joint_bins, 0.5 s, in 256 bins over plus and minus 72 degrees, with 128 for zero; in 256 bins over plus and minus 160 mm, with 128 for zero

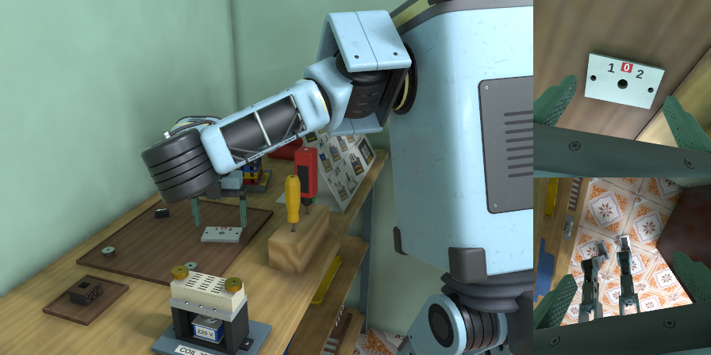R joints 101 37 -57 131 -77 116 -85, 330 -157 300, 0 0 -100, 0 -100 0, 110. L joints -36 66 38 125 67 -82 0, 256 496 48, 0 1 -100, -31 -95 -1, 99. Torso joints 459. Base. Camera -723 545 572, 91 -15 -39, -18 -98 -4

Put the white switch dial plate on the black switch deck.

128 128 128 128 128 128 128 255 129 130 122 125 126 133 130 229 128 128 128 128
